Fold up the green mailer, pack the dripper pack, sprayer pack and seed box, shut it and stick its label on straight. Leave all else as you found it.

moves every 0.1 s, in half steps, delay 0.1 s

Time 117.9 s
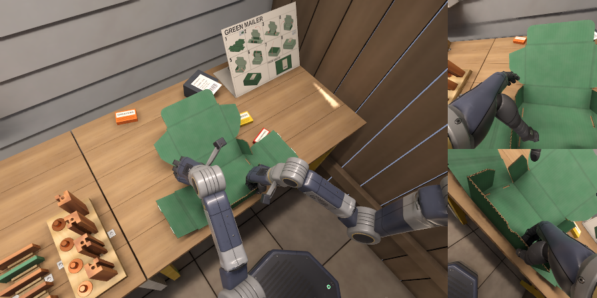C559 R543716337516598487424520561000t516542623i521556622m504552625r487554622l472556610e621693302 L492694344532590528586484452096t515523617i521383618m504382619r487382614l472387596e524680250

L508540493
L509534491502500499500
L509522488504502500500
L512512484504502500500
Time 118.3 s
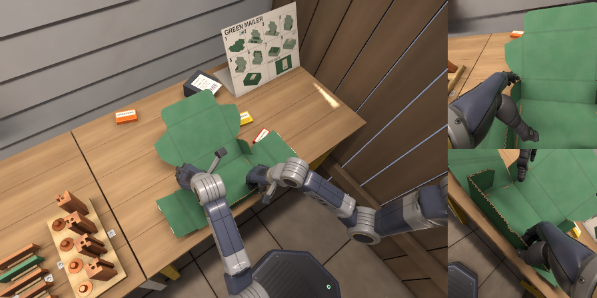C559 R543716337516598487424520561000t516542623i521556622m504552625r487554622l472556610e621693302 L493702342532590529586485451096t515523617i521383618m504382618r487382614l472387596e528684246

L515504478508504498500
L518500474511506496500e522518465
L519500472513506495500
L520500473511508494500i499501500
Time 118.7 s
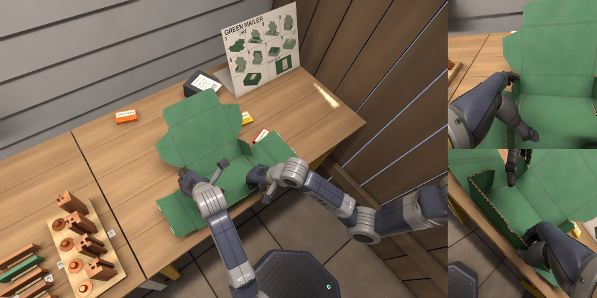C559 R543716337516598487424520561000t516542623i521556622m504552625r487554622l472556610e621692302 L496703337535587534584487447096t515523617i522382618m504382618r487382614l472387596e533688240

Rt496521491m500488494 L520500473508508493500m501502501
L518502474508508493500
L518504474506510494500
R506512503t496521490m503491495 L518506474506510494500
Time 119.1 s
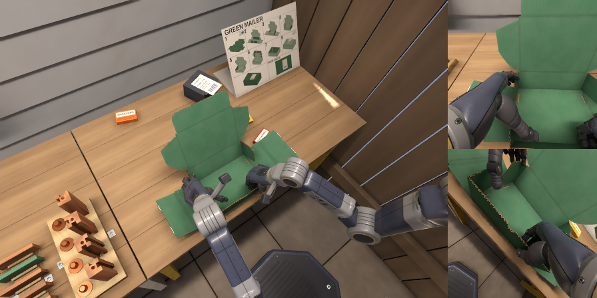C559 R543716337516598487424520561000t516542624i521556622m501551624r487554622l472556610e621692302 L500703331541583538580488441096t515523617i522383618m504381618r487382614l472387596e539691235

L518508474505508493500i498500499m501503501
L516510475504508495500
L514514483507506501500m501504501
L510516490509504504500
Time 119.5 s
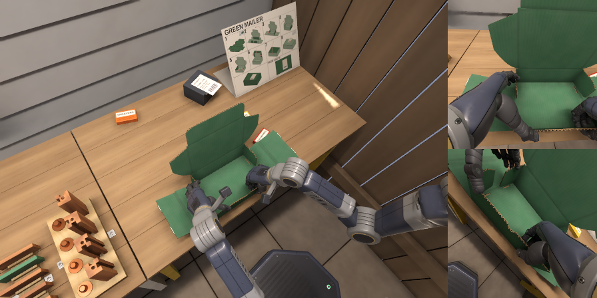C559 R543716337516598487424520561000t516542623i521556622m502551624r487554622l472556610e621692302 L503705326546580539576488436096t515523617i522384617m503381618r487382614l472387596e545693231

L510516492509502509500
L509518495509500513500m502504501
L507520496510498515500i498499500
Rt495521491m503490495 L507520496511500512500i497499500
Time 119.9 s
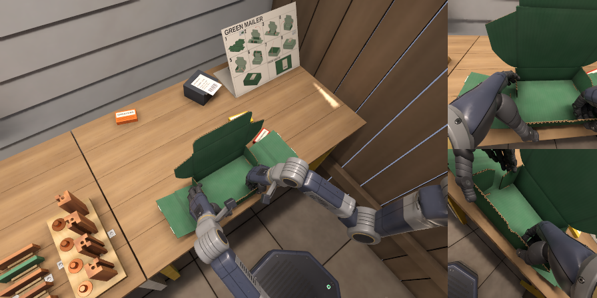C559 R543716337516598487424520561000t516542623i521556622m502551624r487554622l472556610e621692302 L505708324540580545576500435096t515523617i522384617m503382618r487382614l472387596e554694228

L507518501508500511500m502504502
L508516507508500510500
L511516512508500510500i496501501
L510516515507500508500i495501501
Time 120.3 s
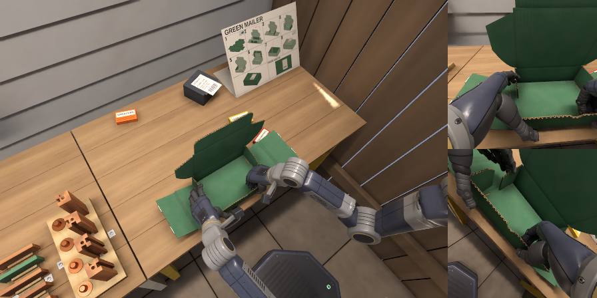C559 R543716338516598487424520561000t516542624i521556622m505552625r487554622l472556610e621692302 L505711325532579552575513435096t515523617i523382617m504383619r487382614l472387596e560695226

Rt493521490m500488494 L511516517507500508500m502503501
L509516516506500506500i494502500
Li494502500m503501501
R504514500 L507512508500502500500i494501500m504500500
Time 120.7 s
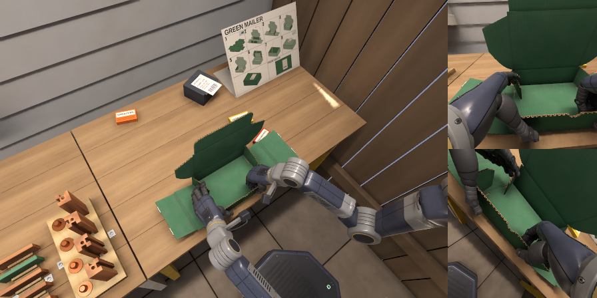C559 R543716338516598488424520562000t516542624i521556622m506553626r487554622l472556610e621692302 L506712327526578557574521437096t515523617i523383618m502386619r487382614l472387596e563695225

Lt500501500i494501500m504499500
Rm499487492 L504512507499500498500i493502500
Lm505498500
Lt499500500
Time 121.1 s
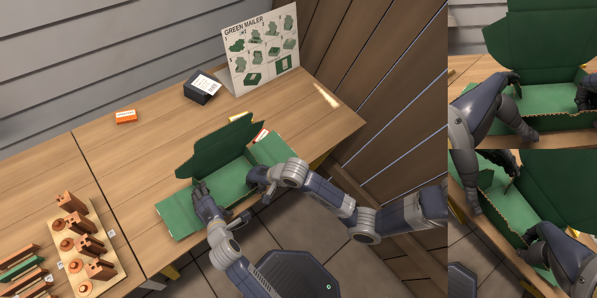C559 R543716338516598488424520562000t516542624i521556622m507553625r487554622l472556610e621692302 L506712327526578557574522437096t515524617i522383617m502385619r487382614l472386595e563695225

Rt495515493i500497499m498488494 Lt500499500m506497500
Rt498505498i500499499m499496498 Lt499499500
Rt500499500i500501500m500501500r500501500l500501500 Li492503501m506496500
Rt500498500i500502500m500502500r500503500l500503500 Lt500500499m507496499
Rt500497500i500503501m501504501r500504500l500504500
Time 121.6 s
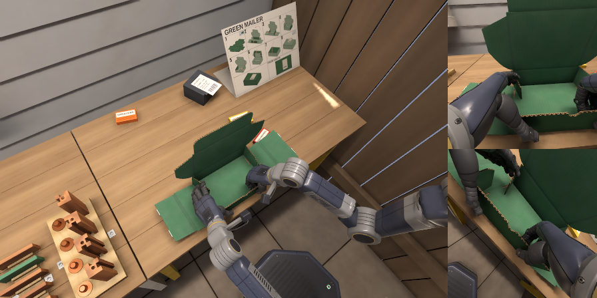C559 R544717338516598487424521562001t516540624i521557622m507554625r487554622l472556610e621693302 L507713328526578557574522437096t514523617i522381617m503383619r487382614l472386595e563695225

Rt500496500i500504501m501504500r500505500l500505500
Rt499488500i500513502m500509500r500509500l501509500 Li492506501
Ri500511502m499509500r500509500 Li492506502
Ri500506502m497507500r500507500l500507500 Lt500500501i491507502m507501501
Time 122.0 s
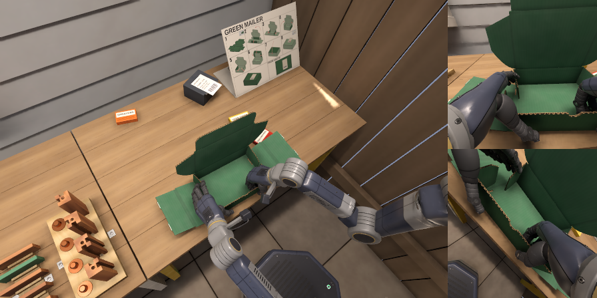C559 R544718338517598487424521562017t516532624i521566624m508562625r487563622l473564610e622693302 L507713328525578557574522437096t516523616i522381616m503381618r487382614l472386595e564695225

Ri500499501 Li494504501m504501500r500502502l500501501
Ri500496501 Lt500495503i498505502m502503501r500505504l500504503
Ri500497500m499501500 L505506502t500494502m501503501
Lt500494502i499504502
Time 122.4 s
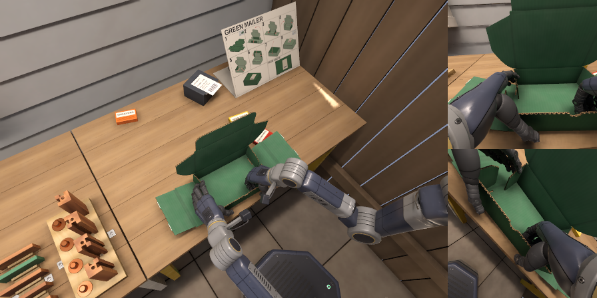C559 R544718338517598487424521562025t515527624i521567626m505566625r487567622l472569610e622693302 L506713328525578557574522437096t515522617i523381616m503381618r487385617l472389598e564695225

hold
Lm501504501
Lt500498501i498504502r500501500
R502496499t500497501i500504500m500503500r500503500l500503500 Lm501504502
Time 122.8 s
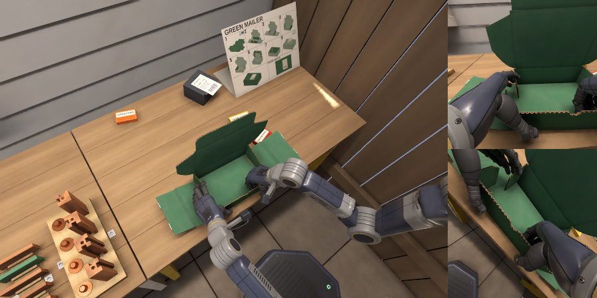C559 R544718338517598487424521562025t515527624i521566625m504567626r487567622l472569610e622693302 L507713328526578557574522437096t515518619i523382617m503381618r487387618l472390598e564695225

R504484498506506506500 Lt500498501
R503468496512516514500 Lt500500501r500501501l500501501
R503452494520524521500t500499500 Lt500501500i497502501
R505440493525528525500t500498500i500502500m500502500r500502500l500503500 Lr500501501l500502501
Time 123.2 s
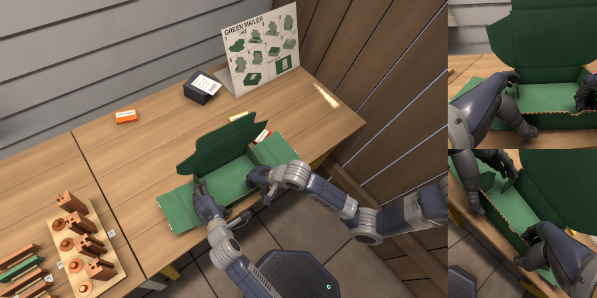C559 R543713337509599492428512569031t515524625i521570625m504570626r487570622l472572610e625693300 L507713328526578557574522437096t514518620i524383618m503382619r487388619l472391599e564695225

R508430489521522522500 Lt501501499r500501501
R511426492516510516500t500499500i499500500m500501500r500501500l500501500
R530442518515498515500i500499500 Lt501501499r500501500
R551464547515488515500
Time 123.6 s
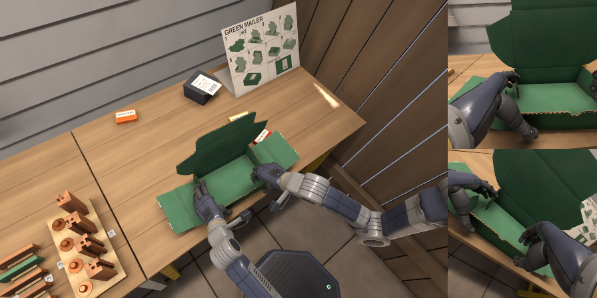C559 R545698337493599507437490577034t515523625i521571625m504572626r487572622l472574610e630694299 L507713328526578557574522437096t515519619i524383617m503382619r487389620l472392600e564695225

R566482571516482516500 Lt500501500
R573492583515480519500
R577496586516478521500
R576494584518478520500
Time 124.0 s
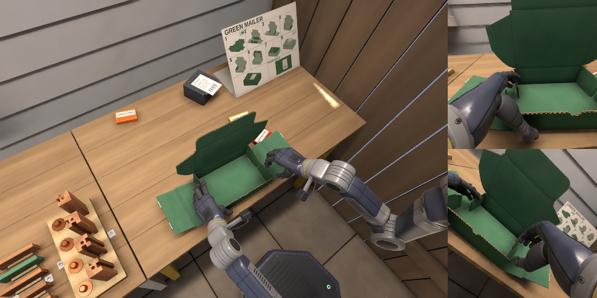C559 R559694353479596517430473566033t515523625i521571625m504572626r487572622l472574610e648695295 L507713328526578557574522437096t515520618i524383617m502382619r488390620l472392600e564695225

R575494587518480520500
R572494586516480521500
R569496581515480519500
R561494569516482516500
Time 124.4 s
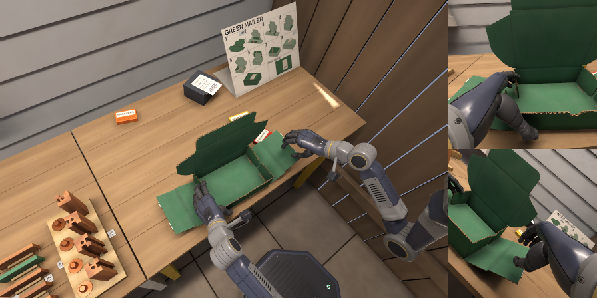C559 R575693372461589524426455550033t515523625i521571625m504572626r487572622l472574610e650694290 L507713328526578557574522437096t515520618i524383617m502382619r488390620l472392600e564695225

R535494540511488512500
hold
R499500498
hold
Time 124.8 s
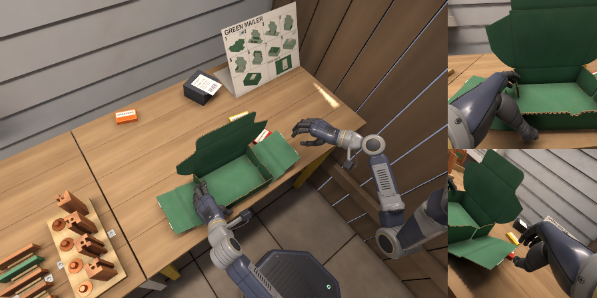C559 R581692380454585527427447542033t515523625i521571625m504572626r487572622l472574610e646695291 L507713328526578557574522437096t515520618i524383617m502382619r488390620l472392600e564695225

hold
hold
hold
R500498496
hold
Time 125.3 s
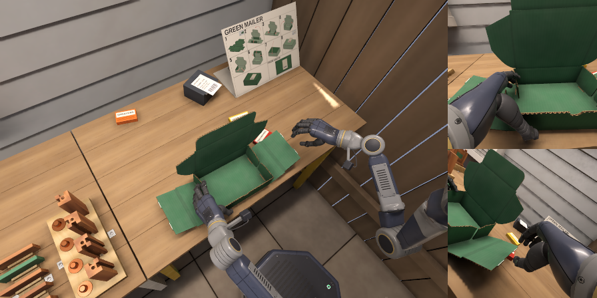C559 R581692379454585526426447542033t515523625i521571625m504572626r487572622l472574610e646694291 L507713328526578557574522437096t515520618i524383617m503382619r488390620l472392600e564695225

hold
R500500500
hold
R508520502503494505500
R520556507506486515500
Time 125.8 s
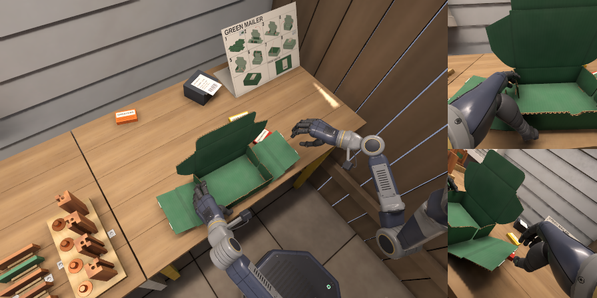C559 R581694379452584526426445540033t515523625i521571625m504572626r487572622l472574610e647694291 L507713328526578557574522437096t515520618i524383617m503382619r488390620l472392600e564695225

R529580511509480520500
R529584511510478522500
R515568507509480520500
R497548499506482515500
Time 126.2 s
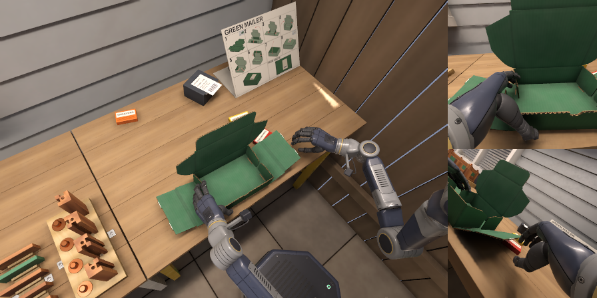C559 R585710381436573523431432525033t515523625i521571625m504572626r487572622l472574610e645695291 L507713328526578557574522437096t515520618i524383617m502382619r488390620l472392600e564695225

R481524490504486511500
R473500483504490507500
R467482477503488505500t500493500i500507500m500506500r500506500l500506500
R466468475501484506500i500508500
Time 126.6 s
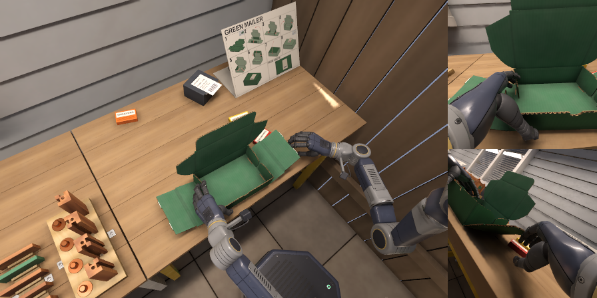C559 R579712378429568518434427516036t515521625i521572625m504573626r487573622l472575610e642695293 L507713328526578557574522437096t515520618i524383617m502382619r488390620l472392600e564695225

R463460474501482506500t500494500i500508500m500506500r500506500l500506499
R461458474501480506500t500493500i500508500m500507500r500507500l500507499
R458462473501480506500i499507500l500505500
R459468475501482506500i499506500
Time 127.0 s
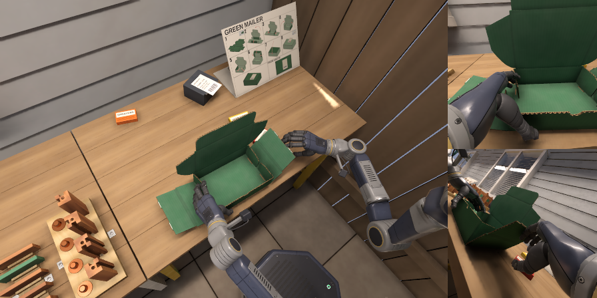C559 R570703373424564508436424506055t515512625i521582626m504582626r487582622l472585609e639695296 L507713328526578557574522437096t515520618i524383617m503382619r488390620l472392600e564695225

R471478480500486504500l500501500
R487490489
hold
Ri501501500
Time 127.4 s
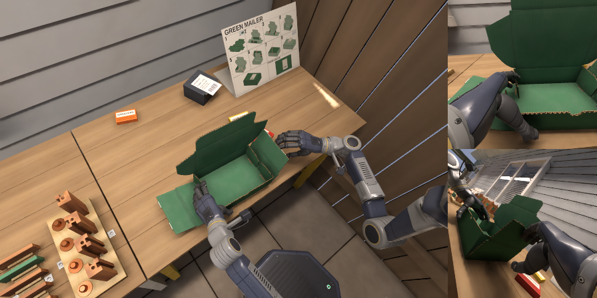C559 R566700370422563503437422502058t515511625i520585626m504583626r487583622l472585609e637695297 L507713328526578557574522437096t515520618i524383617m502382619r488390620l472392600e564695225

hold
L503506501
Ri501500500 L503510501
L503512501
hold
Ri501499500
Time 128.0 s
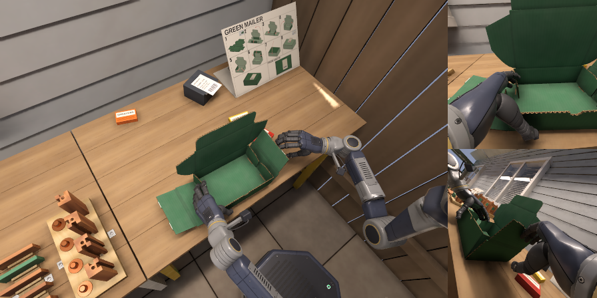C559 R566700370422563503437422502058t515511625i521584626m504583626r487583622l472585609e637695297 L507714328525578558574523437096t515520618i524383617m503382619r488390620l472392600e564695225

Ri500499500 L503510501
Ri500499499
hold
hold
R485500494500496500500
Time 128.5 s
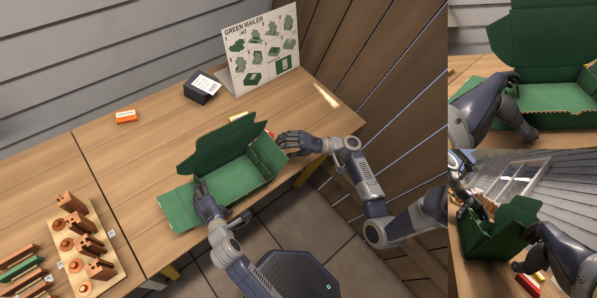C559 R566700370422563503437422502057t515511625i521582625m504583626r487583622l472585609e637695297 L507714328525578558574523437096t515520618i524383617m503383619r488390620l472392600e564695225

R472500486499492498500
R466498484499490498500i500501501
R466498484501490497500e481500506
R466500484501492497500e481498506
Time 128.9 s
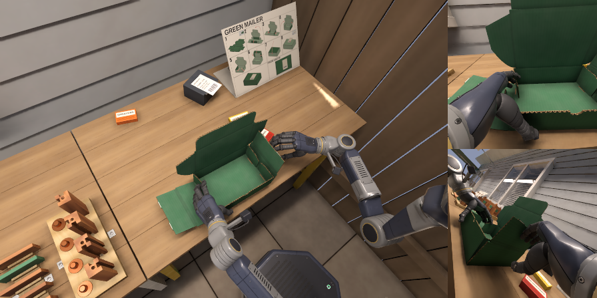C559 R560700367423564498436423498057t515511625i521582625m504583626r487583622l472585609e634695299 L507714328525578558574523437096t515520618i524383617m502382619r488390620l472392600e564695225

R468500483499492498500
R474500487500494500500
R481500490502494499500
hold
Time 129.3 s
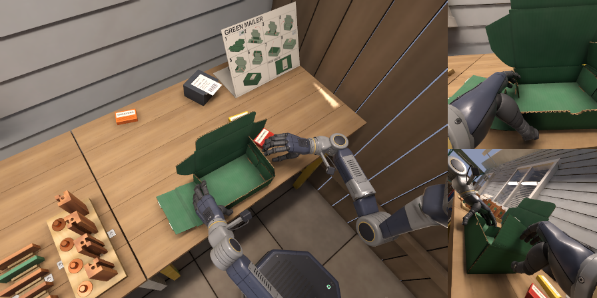C559 R554700364424564494436423495056t515511625i521581625m504583626r487583622l472585609e632694300 L507714328525578558574523437096t515520618i524382617m502382619r488390620l472392600e564695225

Ri500503500
Ri500504500
hold
R495500496i500505500
R477502487499494498500
R460506481500488496500
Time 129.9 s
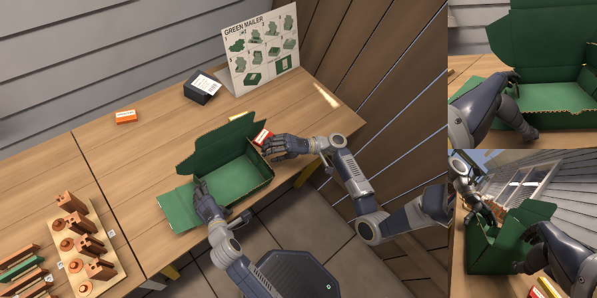C559 R553700364424565494436424494056t515511625i520582625m504583626r487583622l472585609e631694301 L507714328525578558574523437096t515520618i524382617m502382619r488390620l472392600e564695225

R457506480503486489500i501504501
R464506483505484479500
R475508488506482469500i502502500
R484510491509480463500
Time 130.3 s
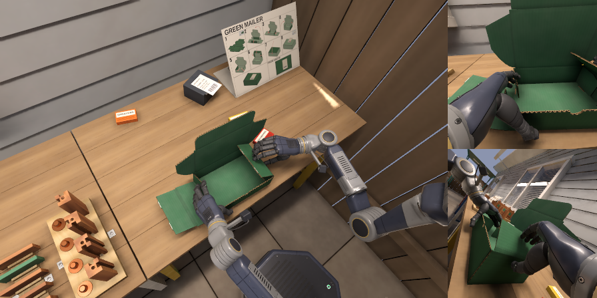C559 R545702360433573486429431485059t515510625i521586626m504583626r487583622l472586609e623693306 L507714328525578558574523437096t515520618i525382617m502382619r488390620l472392600e564695225

R486512492512482459500t501508500i500499500m500498500r500497500l500497500
R488512491512484459500
R491510491511486469500i499498500m500497500l500497500
R493510492507490480500
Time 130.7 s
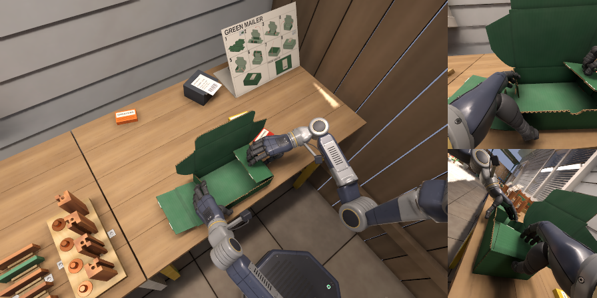C559 R544704359458590486415456471057t514512625i521586626m504582625r487581622l472583609e616690312 L507714328525578558574523437096t515520618i525382617m502382619r488390620l472392600e564695225

R497508495505496488500
R499506494502498495500
Rt501506499
hold
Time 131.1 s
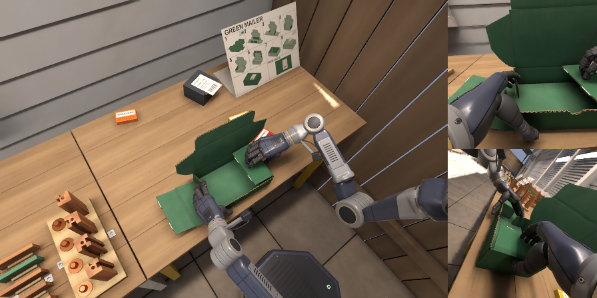C559 R543705359465593487413463467055t514513625i521584626m503582625r487580622l472582609e615689313 L507714328525578558574523437096t515520618i525382617m502382619r488390620l472392600e564695225

R498506496499500498500t501504500i500501500m501499500
R494512494505498484500t501502500i500502500
R491520491511494471500t501501500
R490526490514492467500i500502500
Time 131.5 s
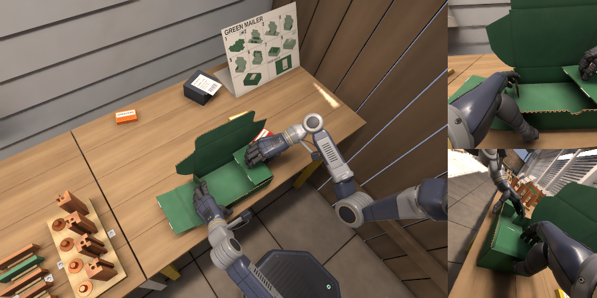C559 R543706359473596490411471465056t514512624i521586626m504581625r487580622l472582609e613688314 L507714328525578558574523437096t515520618i525382617m502382619r488390620l472392600e564695225

R491528491512492468500t501504500i500499500
R496528493511492474500t501508500i500498500m500499500
R500526496509492479500t501509500i500497500m500498500r500499500l500499500
R503524496506494485500
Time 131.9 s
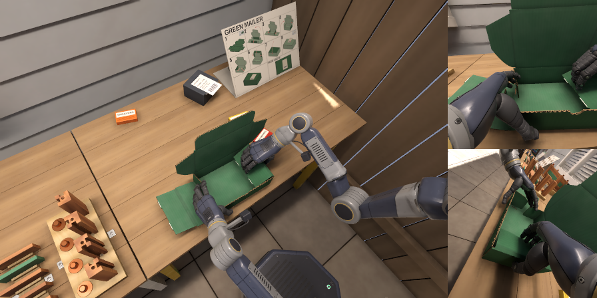C559 R543712358494600498409494458056t514512624i521585626m504581625r487580622l472582609e610686316 L507714328525578558574523437096t515520618i525382617m502382619r488390620l472392600e564695225

R505518497504494491500t501510499i500497500m500497500r500498500l500498500
R506512499t501510499i500497500m500496500r500497500
R506506499t502511499i500496500m500495500l500498500
R506504499t501511499i500495499m500493499r500497500l500498500
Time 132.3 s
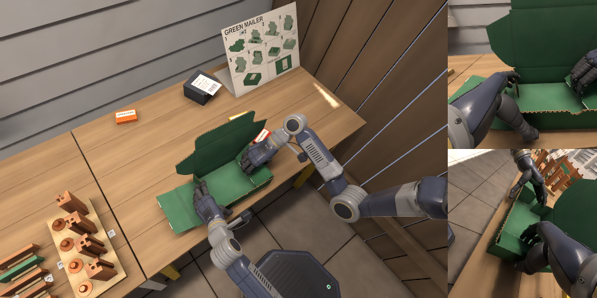C559 R544714358500600500411500455049t514516624i521581626m504580625r487578622l472580609e610686317 L507714328525578558574523437096t515520618i525382617m502382619r488390620l472392600e564695225

R507504501t502512499i500495500m500493499r500497500l500497500
R505504502t502513499i500495500m500492499r500496500l500497500
R505502502t502513498i500495500m500492499l500497500
R507502501499500503500t502514497i500494499m500492498r500496500l500496500
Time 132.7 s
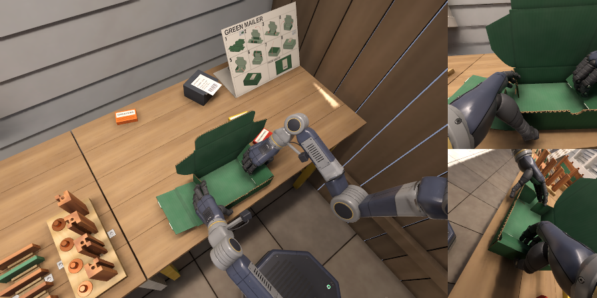C559 R545714359500600500411500455038t514522624i521575625m504575625r487575622l472576609e611686317 L507714328525578558574523437096t515520618i525382617m502382619r488390620l472392600e564695225

R507500501497500504500t502515497i500494499m500491499r500496500l500496500
R507498501496500505500t502515497i500495499r500496500l500496500
R505496502497500506500t502515496i500495499m500492498r500496500l501497500
R506496503497500506500t502516496i500495499m500491498r500496500l501496500
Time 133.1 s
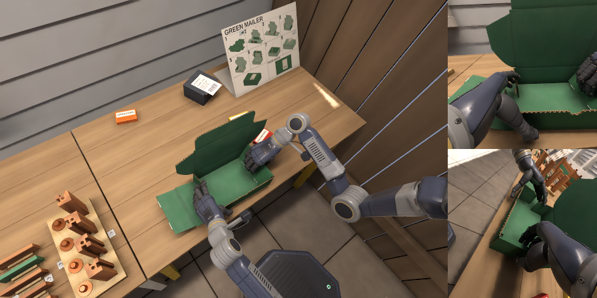C559 R546714359498600499411497455025t515528623i521569624m504569625r487570622l472572609e611687317 L507714328525578558574523437096t515520618i525382617m502382619r488390620l472392600e564695225

R506496503497500506500t502517495i500495499m500491497r500495499
R504496503498500508500t501516496i500495499m500492498r500495499l500497500
R500498504496502509500t501516495i500495499m500492498l500497500
R497500506494502510500t501516495i500495499m500492498r500497500l500497500
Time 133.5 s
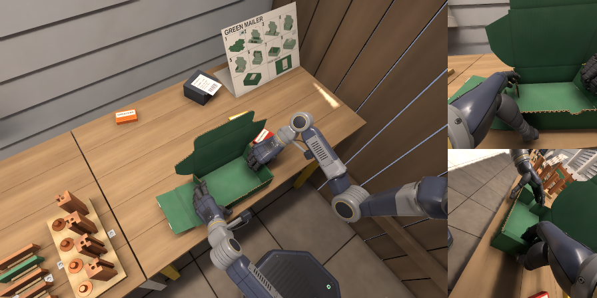C559 R547714360493600497411492455013t515535622i521563623m504564624r487566621l473568609e612687317 L507714328525578558574523437096t515520618i524382617m502382619r488390620l472392600e564695225

R497500506495500512500t501516495i500495499m501492498r501496499l500497500
R498500508495500512500t501516495i500495499m501492498l500496500
R498500508493500513500t501516494i500494499m501491497r501497499l500497500
R498498505493502517500t501518492i499493498m500490496r500497499
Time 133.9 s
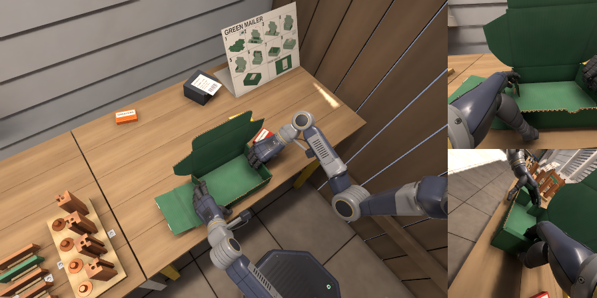C559 R547714362486599492412484455005t516539622i521559623m505560624r488563621l473566609e612687318 L507714328525578557574522437096t515520618i524382617m501381618r488390620l472392600e564695225

R502498504491502521500t501520491i499492497m500489495l500496499
R504496503489502522500t501522490l501495499
R504496503489502522500i500492497r500497499
R502496504491504521500t501523490i500491497l501495499 Lt500501500i497501501m503502501r500497499l500497498
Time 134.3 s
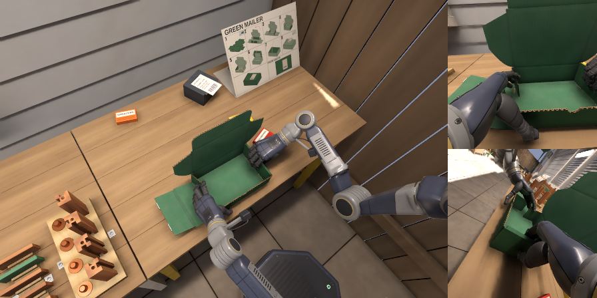C559 R546714362473595485416469456004t515540622i520559623m504559625r487563621l473567609e614688318 L507714328525578557574522437096t515520618i524383618m502382619r488390620l472392600e564695225

R504496503493504517500t501524489i500490496m500489495 L504502498499502498500t498503499i497500500m502501500r500492495l500493495
R503496501t501525489i500489496r500497499 L504500498m503501500r500495497
Rt501525488i500488495 Lt499502499r500495496
R499498498500502500500t501526487i499487494m501488494 Li497501500m503503501
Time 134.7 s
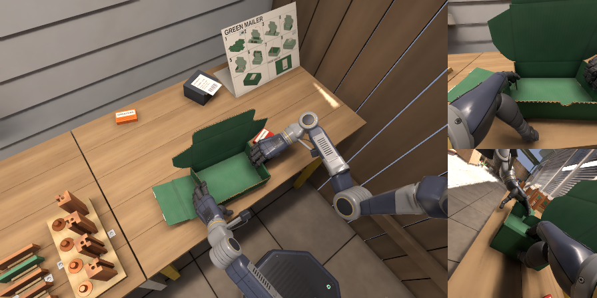C559 R547714362466592482418461457004t516540622i521559624m503559625r487562621l473567609e614688318 L507715328527578557574521436096t514523618i523383618m503380618r487383616l472386595e564695225

R499498498503502494500 Lm503504501
R499498498508502486500 Lt501500500i496501500m503505501r500500501
R496500497511502478500e486496496 Lr500501501
R495502496513502474500
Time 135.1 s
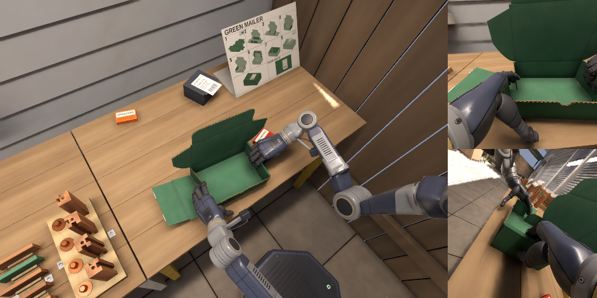C559 R546714362474596487415471456003t515540622i520559623m503559625r487562621l473565609e613687318 L507715328527578556574521436096t514523617i522384618m503381618r487381615l472386595e564695225

R495502496515502473500 Li496499499m504504501
R498502496516502471500t501527487i500486494m501486493 Lm504504502
R498502496515500473500 Lm505504502
R500502496509500484500
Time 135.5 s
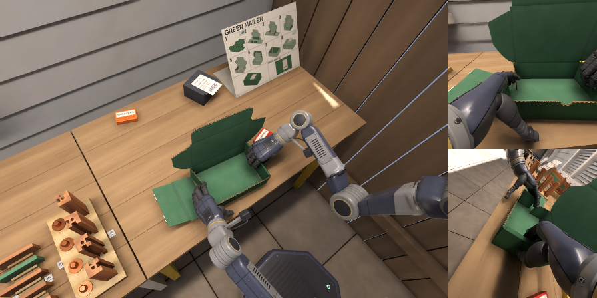C559 R546715362495600497411494455003t515539622i520558623m503558624r487561620l473563609e610686318 L507715328527578556574521436096t515523617i522385618m502383618r487382615l472386595e564695225

hold
Rt501529486i500487495m502487494l499500500 Li495497498m506503501
hold
hold
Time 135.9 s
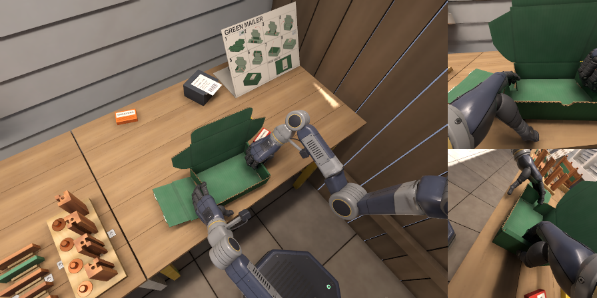C559 R546715362499600500411500455003t515539623i520557623m503558624r487560620l472562609e610686318 L507715328527578556574521436096t515523617i522385618m502383619r487382615l472386595e563695225

Li495496498
Lm507504501
L501498497i494496498
hold
Lm508504502
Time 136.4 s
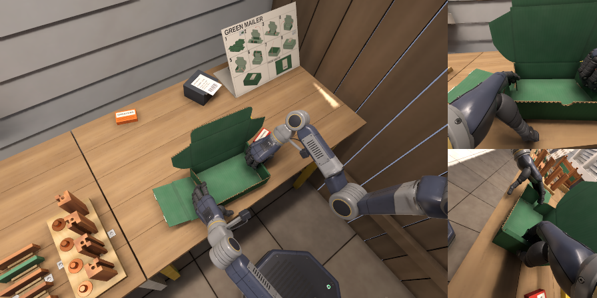C559 R546715362499600500411500455003t515539623i520557623m503558624r487560620l472562609e610686318 L507715328527578556574521436096t515523617i522384618m502382618r487382615l472386595e564695225

Lm508505502
hold
Rt500526488i500488496m502490496r500500501 L502494499
Rt498519492i500492497m502492497r500501501 L504474498m509505502
Rt497515494i500494498m502493497 L504452498i493496497
Rt497512496i500496499m501492497r500498500 L502444499m509505502
